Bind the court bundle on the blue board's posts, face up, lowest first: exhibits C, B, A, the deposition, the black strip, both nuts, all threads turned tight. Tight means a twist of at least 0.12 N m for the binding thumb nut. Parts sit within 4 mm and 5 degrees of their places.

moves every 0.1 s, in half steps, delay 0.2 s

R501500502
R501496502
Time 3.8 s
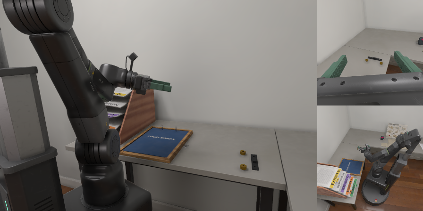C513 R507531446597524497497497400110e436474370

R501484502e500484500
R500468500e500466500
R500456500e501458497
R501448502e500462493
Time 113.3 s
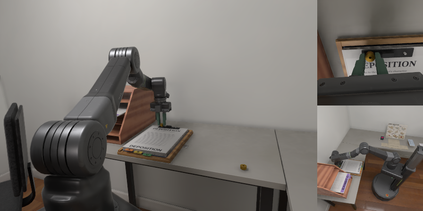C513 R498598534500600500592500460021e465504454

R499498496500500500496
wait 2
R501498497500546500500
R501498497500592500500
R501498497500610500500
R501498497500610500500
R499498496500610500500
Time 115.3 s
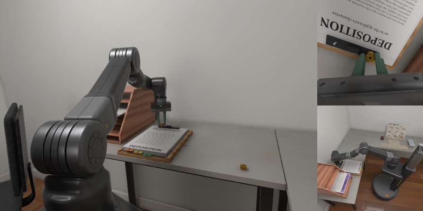C513 R498598534500600500401500511021e465504454

R498498494500610500500
R498498494500610500500
R498498494500612500500
R498498494500612500500
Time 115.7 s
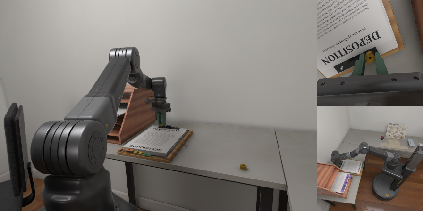C513 R498598534500600500441500581021e465504454

R498498494500610500500
R499498496500610500500
R499498496500610500500
R499498496500610500500
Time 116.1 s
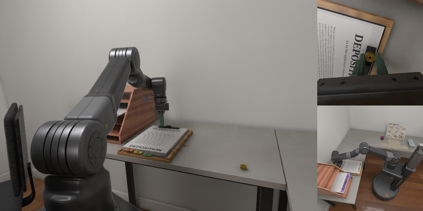C513 R498598534500600500531500595021e465504454

R498498497500610500500
R498498497500610500500
R498498497500602500510
R499498496500566500507
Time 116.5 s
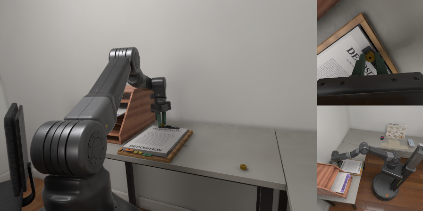C513 R498598534500600500591500541021e465504454

R501498497500526500500
hold
hold
hold
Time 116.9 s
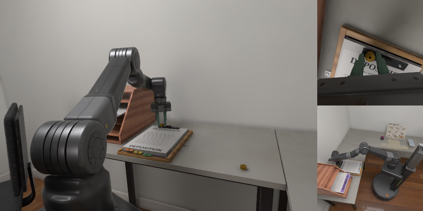C513 R498598534500600499600500502031e465504454

hold
hold
R499498498502454499500
R499498498502406499500
R499496496500390500500
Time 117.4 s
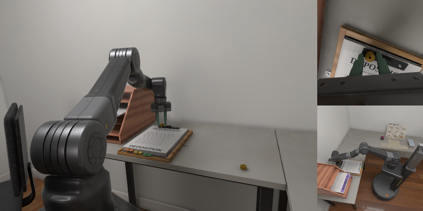C513 R498598534500600499600500502028e465505454

R501496497500390500500
R501498497500390500500
R501498497500390500500
R501498497500390500500
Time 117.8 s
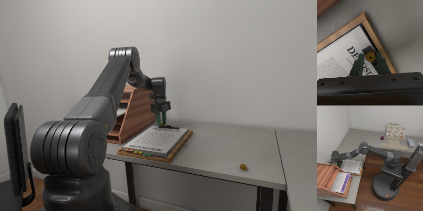C513 R498598534501600500563499577028e465504454

R501498497500390500500
R499498498500390500500
R499498498500390500500
R501498497500390500500
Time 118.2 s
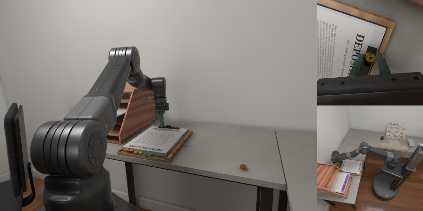C513 R498598534500600500486500599028e465504454

R501498497500390500500
R501496497500390500500
R501496497500390500500
R501498497500390500500
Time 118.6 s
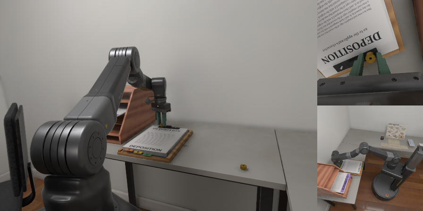C513 R498598534500600500423500564028e465504454

R501498497499388498500
R499498498499388498500
R498498497500390500500
R501498497500390500500
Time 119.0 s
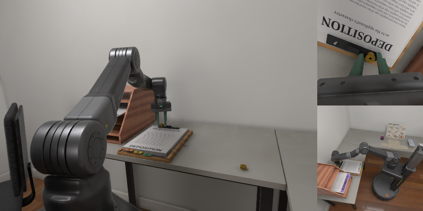C513 R498598534500600500403500475028e465504454

R501496497500390500500
R501498497500390500500
R501498497500390500500
R501498497500390500500
